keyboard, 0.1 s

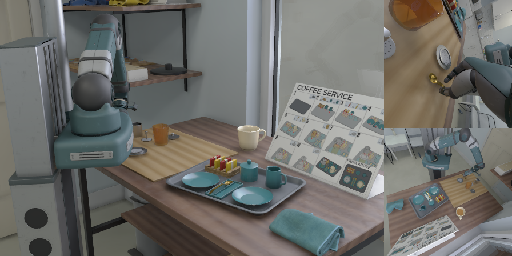R -302 554 1632, -33 92 -19, 48 0 -88, 6, tips 15 32 125, 16 62 126, 6 44 74. Base. Camera 586, -1 29 96, 100 2 0

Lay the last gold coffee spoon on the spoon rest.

> f2
